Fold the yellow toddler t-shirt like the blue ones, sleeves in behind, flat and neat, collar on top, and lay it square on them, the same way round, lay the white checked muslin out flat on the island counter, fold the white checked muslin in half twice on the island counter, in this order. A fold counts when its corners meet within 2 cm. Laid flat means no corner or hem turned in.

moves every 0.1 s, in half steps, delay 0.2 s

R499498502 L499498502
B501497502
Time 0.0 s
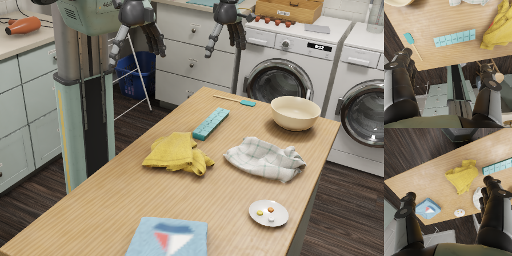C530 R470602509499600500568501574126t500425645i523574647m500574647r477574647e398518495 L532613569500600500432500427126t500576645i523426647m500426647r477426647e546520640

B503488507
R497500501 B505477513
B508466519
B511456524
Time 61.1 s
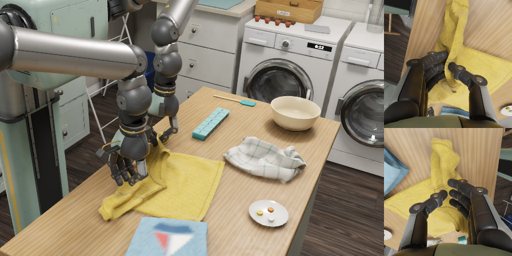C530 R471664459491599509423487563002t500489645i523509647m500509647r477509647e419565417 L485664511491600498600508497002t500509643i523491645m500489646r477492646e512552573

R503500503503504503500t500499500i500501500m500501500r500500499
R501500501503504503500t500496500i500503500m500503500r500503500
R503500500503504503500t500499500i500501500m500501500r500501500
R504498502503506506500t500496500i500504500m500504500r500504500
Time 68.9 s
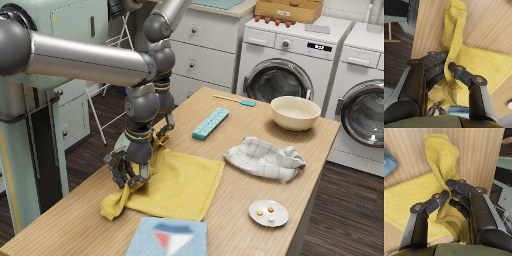C530 R470667462487599510416484551000t500494643i523506645m500512647r477507645e422565418 L483662513496600500599504485002t500509643i523491645m500489646r477492646e509548571

R481474506493488490500i500499500 L491494508499510496500
R481474506495490491500 L493494507502510496500
R487482504496494493500i500499500 L494494503500506497500
L497496503
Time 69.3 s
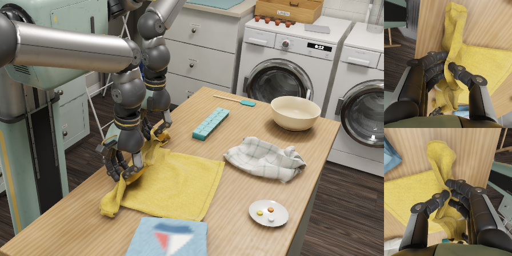C530 R466661463494600505411493544000t500494643i523505645m500512648r477505645e417562417 L481661514499600500598501478002t500509643i523491645m500489646r477492646e508546570

L500498503500500500500
hold
R498498504
hold
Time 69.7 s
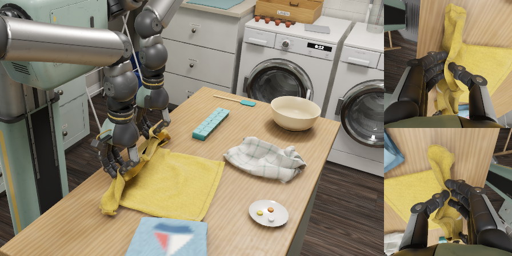C530 R465660463496600503410495543000t500494643i523504645m500512648r477505645e416561417 L481660514500600500597500476002t500509643i523491645m500489646r477492646e507546570

hold
hold
hold
R490498504499496499500 L490500507500502500500
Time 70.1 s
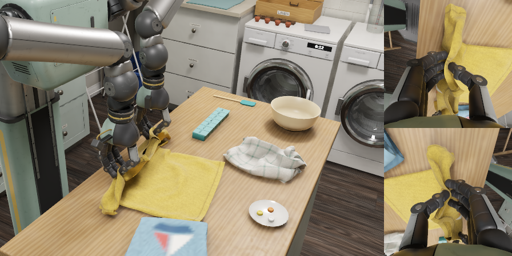C530 R465660463496600503410495543000t500494643i523504645m500512648r477505645e416561417 L481660514500600500597500476002t500509643i523491645m500489646r477492646e507546570

R479500506497494497500 L480500511500504500500
R473500509497492497500 L476500512
R473498509499492499500 L476500512500504500500
R477500508497494497500 L477502511e493496493
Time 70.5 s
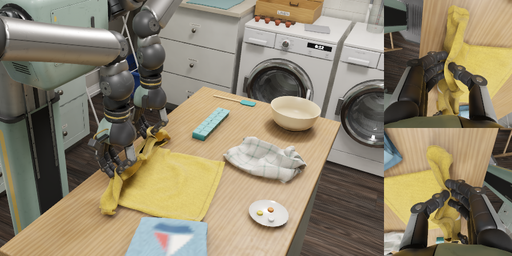C530 R461660464497600502408497539000t500494643i523504645m500512648r477505645e414561416 L477661515500600500597500475002t500508643i523491645m500489646r477492646e507545569

R479502506497494497500e489494497 L477502511500504500500
R477500508499494499500 L478502509
R477500508499494499500 L478504509500502500500
R477504508499496499500 L478506509500502500500
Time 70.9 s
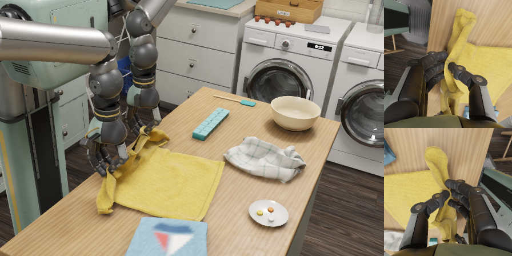C530 R457660465499600501406499534000t500494643i523504645m500512648r477505645e412561415 L473661517500600500596500472002t500508643i523491645m500489646r477492646e506545568

R479506506500498500500 L480506508
R478510509 L478510509500502500500
R480514508 L480514511
R480518508499498501500 L481518509
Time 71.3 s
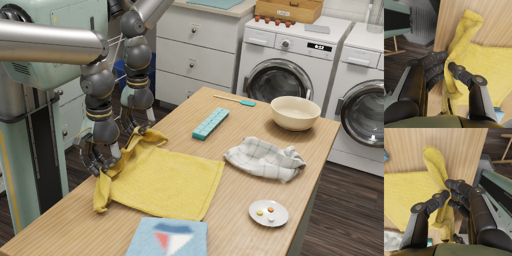C530 R452662467500600501405500532000t500494643i523504645m500512648r477505645e410562414 L468663518500600500596500471002t500508643i523491645m500489646r477492646e505546565

R480522508 L480520508
R480524508 L480522508
R480526508501500501500 L480524508500502500500
R481528509501498501500 L481526506
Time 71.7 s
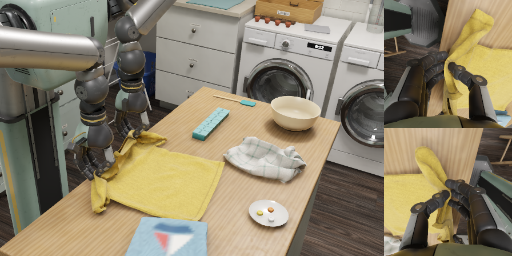C530 R448667468499600500405499532000t500494643i523504645m500512648r477505645e411565413 L464668520500600501596500471002t500508643i523491645m500489646r477492646e505549561

R483526508 L484526507
R491514505 L491514505
R496504504 L496504504
hold
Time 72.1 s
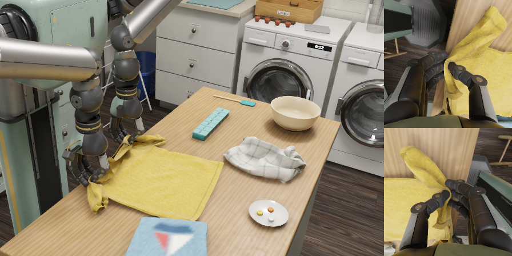C530 R445672469499600501405498531000t500494643i523504645m500512648r477505645e412569413 L461673520500600501595500470002t500508643i523491645m500489646r477492646e505553557

hold
hold
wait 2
R500498503500500503500 L500500503500500503500
R500498503503500506500t500501500i500502501m500494498r500501501 L498500504501500507500t500501500i500499500m500502499r500499500
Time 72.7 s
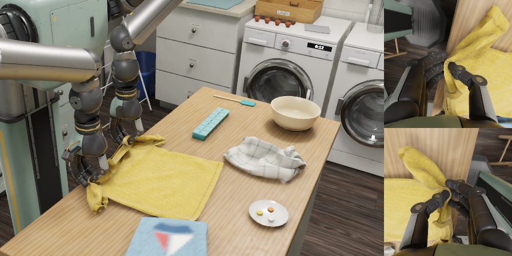C530 R444672469499600501405498531000t500494643i523504645m500512648r477505645e412569413 L461673520500600501595500470002t500508643i523491645m500489646r477492646e505553557

R498498504501500507500t500494501i500507501m500499499r500506502 L498498504501500507500t500504501i500497501m500499500r500496501
R496498504501500507500t500494502i500505501m500498499r500505502 L497498503501500507500t500506502m500498501r500495501
R494498503503500506500t500491501i500507501m500502499r500507501 L494500503503502509500t500509502i500495501m500494501r500493501
R494500503503500506500t500496501i500502501m500501500r500502501 L493500504503500509500t500504501i500498500m500498500r500497500
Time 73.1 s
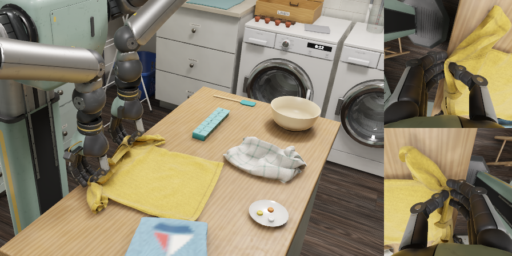C530 R444672469494600502405493531002t500491644i523509646m500511647r477509646e413569413 L461673521495600502595505470005t500511644i523489646m500489646r477490646e507554559

R493500504501500507500t500495500i500505500m500504500r500504500 L493498504501500507500t500505500i500495500m500496500r500495500
R493498504501500507500t500498500i500502500m500501500r500502500 L493500504501500507500t500502500i500498500m500499500r500498500
R493498504501500507500t500495500i500505500m500504500r500505500 L493500504503500509500t500505500i500495500m500496500r500495500e504502504
R491500505501500507500t500498500i500502500m500501500r500502500 L491500505504500507500t500502500i500498500m500498500r500498500e503502503
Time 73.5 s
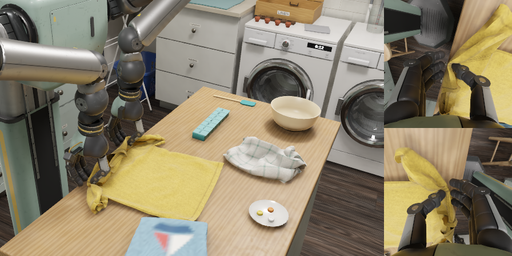C530 R443672469489599504406488531010t500485645i523513646m500513647r477513647e413569413 L459673521489599503595511470015t500517645i523484646m500485647r477484646e509556561

R491500505501500507500t500496500i500504500m500504500r500504500e507496504 L491498505503500506500t500505500i500496500m500495500r500496500e507506504
R490498504503500506500t500499500i500501500m500502500r500501500 L491500505501500507500t500502500i500498500m500498500r500499500e508508509
R491498505503500506500t500496500i500504500m500505500r500504500 L491500505501500507500t500505500i500496500m500495500r500496500
R490500507501500507500t500498500i500501500m500502500r500501500 L491500505501500507500t500502500i500498500m500498500r500498500
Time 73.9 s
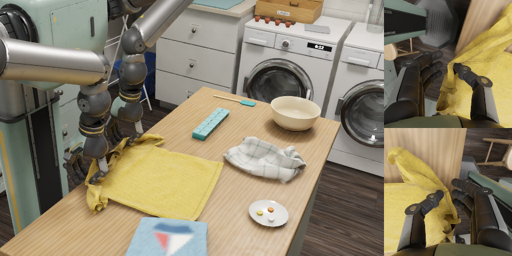C530 R441672470484599505406483530017t500482645i523516647m500516647r477517647e414568414 L457673522483598506594517470023t500521645i523481646m500481647r477481646e510557562

R489500505501500507500t500495500i500504500m500504500r500504500 L490498504501500507500t500504500i500496500m500496500r500495500
R489500505503500506500t500498500i500501500m500501500r500501500 L489500505501500504500t500501500i500498500m500499500r500498500
R486500505501500504500t500496500i500505500m500504500r500504500 L486500505t500504500i500496500m500496500r500496500
R483500505501500504500t500499500i500502500m500501500r500502500 L484500507500500503500t500502500i500499500m500498500r500499500
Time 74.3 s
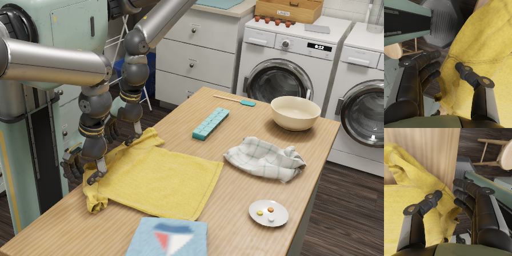C530 R439673471479598507407478530024t500479645i523519647m500520647r477519647e415569414 L455673522479598507593522470029t500524645i523477646m500477647r477477647e511558563

R481500506501500504500t500496500i500505500m500504500r500505500 L483500508501500504500t500505500i500496500m500495500r500496500
R481500509501500504500t500499500i500501500m500501500r500501500 L483502508501500504500t500502500i500499500m500499500r500499500
R481500509501500504500t500496500i500504500m500504500r500504500 L483502508t500504500i500496500m500496500r500496500
R481500506501500504500t500493500i500506500m500507500r500506500 L483502508500500503500t500504500i500496500m500496500r500496500
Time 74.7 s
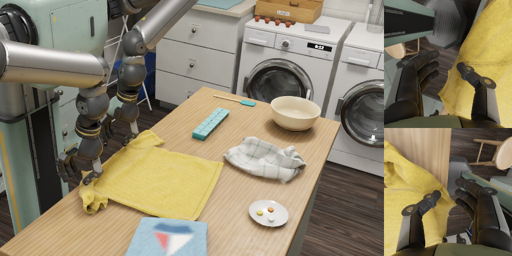C530 R435673472476597508408475530029t500476645i523523647m500523647r477523647e414570413 L452674523477597508592525470036t500528645i523474646m500474647r477474647e511559562

R487500504t500493500i500506500m500507500r500507500 L488500508
hold
Ri500502500
hold
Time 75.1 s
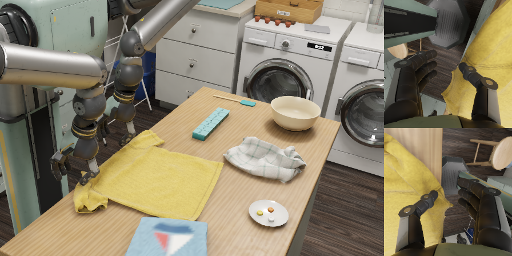C530 R432673472474596509408473530042t500470645i523529647m500529647r477529647e414570413 L449674524475597508592526470043t500531645i523471647m500470647r477471647e511560562

hold
hold
R503480500499502499500 L499480501500502497500t500499500m500501500
R510462499497506497500m500499500r500499500 L500462503497504494500
R513456499496506496500 L501456504496506493500i500501500r500501500
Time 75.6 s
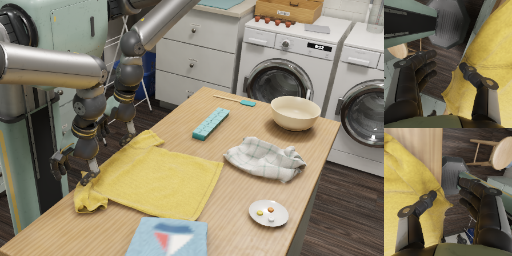C530 R433672472474596509409473530044t500469645i523530647m500530647r477530647e413570413 L450672524476597508592525470044t500531645i523470647m500470647r477470647e511559562

R513460502496506496500t500501500i500499500e493470507 L503460506496506493500t500499500i500502500m500502500r500502500
R514468506496506496500 L504468504496506493500t500497500
R515478508497508497500 L507478504497508494500t500499500i500501500r500501500
R517486509494516497500 L508490503496518496500e490480501
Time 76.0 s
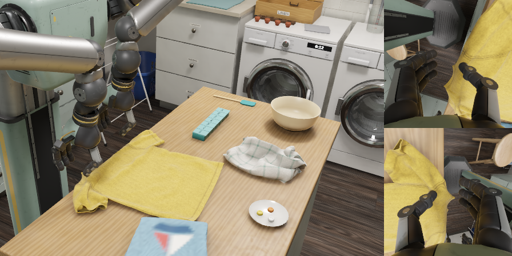C530 R436664472478597507409477535043t500469645i523529647m500529647r477529647e411564414 L451664525482598506592519465041t500530645i523472647m500472647r477472647e508551565

R518490513493526496500 L510496502494528497500r500501500
R521492519492532494500 L513498502494532497500
R523494525492532494500 L520500501494532497500
R527494529492532494500 L524500499494532497500
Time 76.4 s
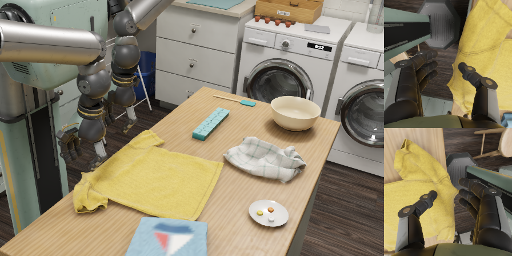C530 R441661474482598506417482552042t500469645i523529647m500529647r477529647e414562416 L453663525486599505584515448040t500530645i523472647m500472647r477472647e507548565

R530494532492532497500 L527500497494534497500t500499500m500501500
R531494534492532497500 L531498495494534497500i500501500
R531494534492532494500e543486531 L536498494494532497500
R533496535492532494500 L540500493494532497500
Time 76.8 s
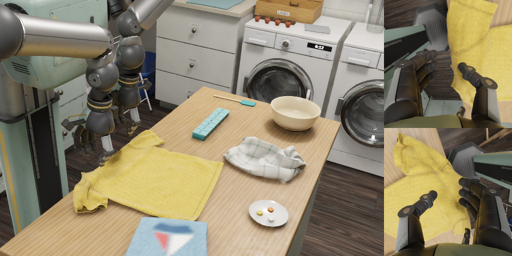C530 R447660480486599503432488572042t500469645i523529647m500529647r477529647e423560420 L459663523489599505568511428039t500529645i523472647m500473647r477473647e507547567

R531496536492530494500 L541500491494532497500t500499500i500501500m500501500r500501500e498490510
R531496536492530494500 L546500490494532497500
R529498536493532496500 L550500489494532497500
R529500536494534497500 L556500486494534497500
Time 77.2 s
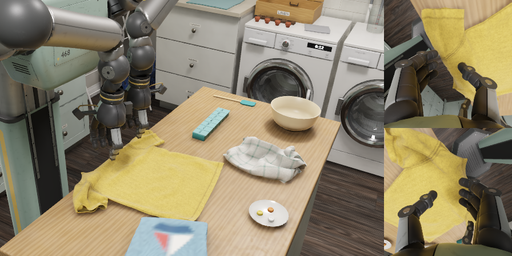C530 R455660488491600499450496587042t500469645i523529647m500529647r477529647e434557428 L469663521492600503548507413037t500528645i523473646m500473647r477473647e507545569

R527500538494534497500 L559500483494534497500i500501500
R526498539497534497500 L561500484496534496500
R523500539497532497500 L564500484496532496500e500496506
R520502539497532497500 L567500481494532497500e500498506
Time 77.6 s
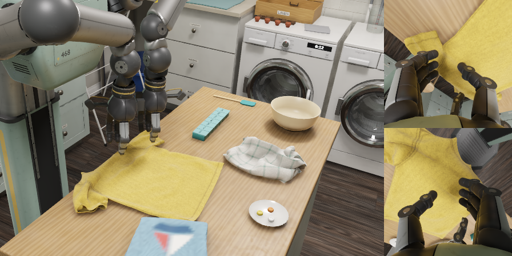C530 R462660496492600498475500597042t500469645i523529647m500529647r477529647e442558436 L483663517494600501524502403037t500528645i523474646m500474647r477473647e508545572

R520500542497534497500 L571502480494532497500m500501500
R521500543497534497500e530500538 L576502478494532497500t500499500r500501500e517520509
R520502544497532497500e528488545 L578504478494534497500e521530511
R518504546497532497500e524482549 L578504478494534497500e522536509
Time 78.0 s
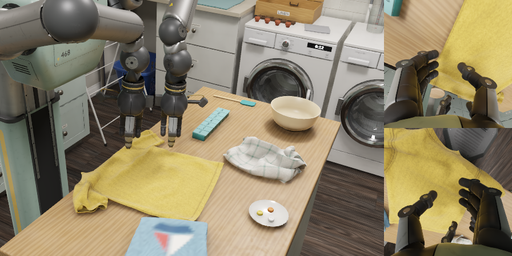C530 R467660504493600497500503600042t500469645i523529647m500529647r477529647e450558444 L499664512496600498500498400036t500528645i523474646m500474647r477474647e509546574

R517504547497534497500m500499500r500499500e525492547 L583502477494532497500t500499500i500501500r500501500e521538505
R515504549497534497500e527506543 L586502474493532496500e520540501
R515504551499532496500e528512542 L581504476493532496500e516536493
R514506553499532496500e528514545 L550502486497520497500e509522492
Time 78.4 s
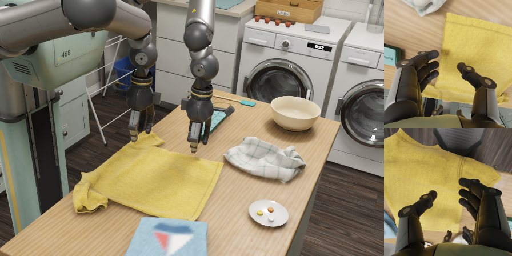C530 R471661515494600496526506596042t500469645i523529647m500529647r477529647e456556455 L518665506497600495475494403035t500527645i523475646m500474647r477475647e513554575

R513506551497534497500 L513500496
R511506553497534497500 L497498500
R512506554497532497500t500501500i500499500
R512508557497534497500
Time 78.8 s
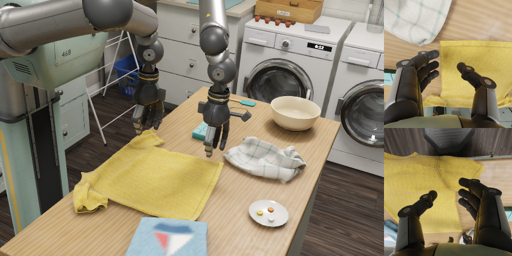C530 R475663526495600495549507587042t500469645i523529647m500528647r477529647e462559466 L524665504497600494466493406035t500527645i523475646m500474647r477475647e515556575

R511508553497532497500
R506504533499518499500
hold
R496500498501500499500
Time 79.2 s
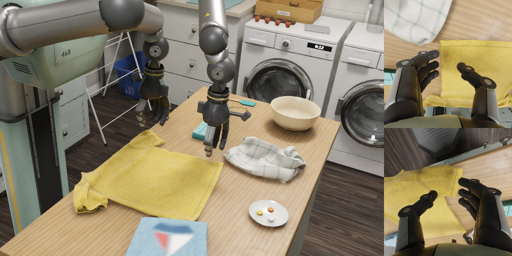C530 R478665537495600494567508574041t500470645i523528647m500528647r477529647e466563476 L525665505498600494466493406035t500527645i523475646m500474647r477475647e515556575

hold
hold
hold
hold
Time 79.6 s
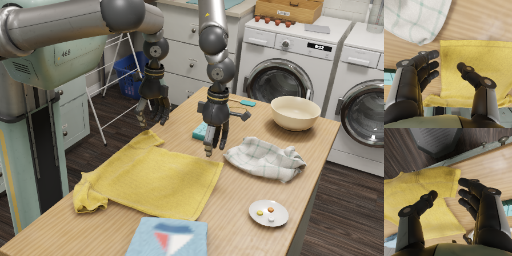C530 R478665536495600495567507574041t500470645i523528647m500528647r477529647e466563476 L524665504498600494466493406035t500527645i523475646m500474647r477475647e515556575

L496498498
R497498497
hold
hold
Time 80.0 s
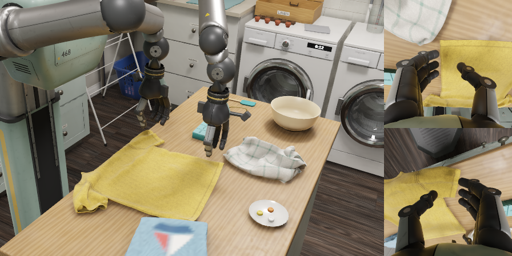C530 R478665536495600495567507574041t500470645i523528647m500528647r477529647e466563476 L524665504498600494466493406035t500527645i523475646m500474647r477475647e514556574

hold
R497508500 L497508500
R499518499 L497518500
R499522499 L500522500
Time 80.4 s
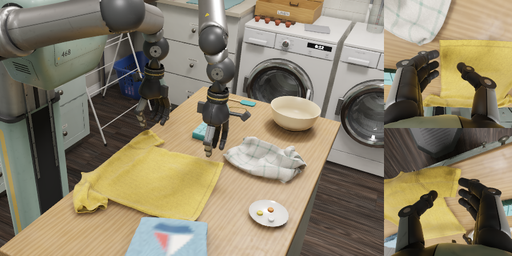C530 R478666536495600495567507574041t500470645i523528647m500528647r477529647e466564476 L524666504498600494466493406035t500527645i523475646m500474647r477475647e515556574

R499522499 L500520500
R497522500 L497520500
R497522500e503508506 L497520500e509526497
R499522499e503508506 L499520501e510530502
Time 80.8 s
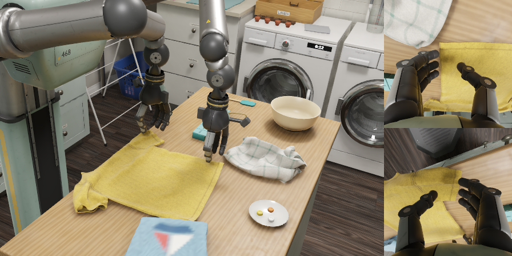C530 R478671536495600495567507574041t500470645i523528647m500528647r477529647e467567476 L524671504497600494466493406035t500527645i523475646m500474647r477475647e516560573

R500520500 L499520501e508528500
R500520500 L500520500
R499520499 L500518500
R496512498 L497510500
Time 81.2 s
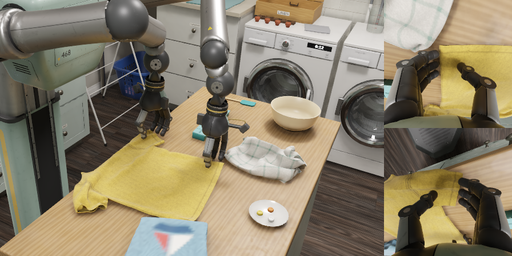C530 R478676536495600494567507574041t500470645i523528647m500528647r477529647e468569477 L525676504498600494466493406035t500527645i523475646m500474647r477475647e517565573

R496504498
hold
Ri500501501
Rt500502500i500500501m500498500r500497500 Lt500498500i500500501m500501501r500501501
